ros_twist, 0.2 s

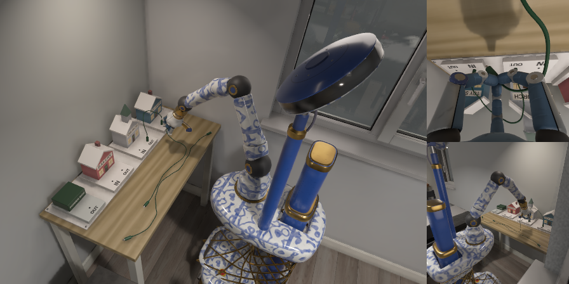R 598 -119 126, 44 -7 -90, 48 86 17, 1, tips 0 -8 130, 8 3 133, -9 3 133. Base. Camera -134 962 1277, 29 -67 -68, -88 -47 9

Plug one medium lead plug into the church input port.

twist: {linear: {x: 0.002, y: 0.117, z: 0.017}, angular: {x: 0.42, y: -0.18, z: -0.54}}
gripper: {position: 0.000}
thumb: {thumb_x: 0.000, thumb_y: 0.006, thumb_z: 0.001}
index: {index_x: 0.000, index_y: -0.005, index_z: -0.004}
middle: {middle_x: 0.000, middle_y: 0.000, middle_z: 0.000}
cmd_vel: {linear: {x: 0.000, y: 0.000}, angular: {z: 0.00}}
